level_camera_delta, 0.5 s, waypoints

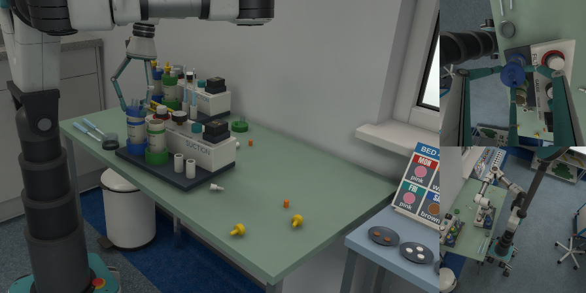R -223 446 1146, -12 98 -16, 99 13 11, 50, tips 0 -31 198, 27 16 199, -28 18 199. Base. Camera 1394, 1 44 90, 100 -3 0

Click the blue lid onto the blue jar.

R495504494512500490485t500529491i459475482m542475482 B500500500
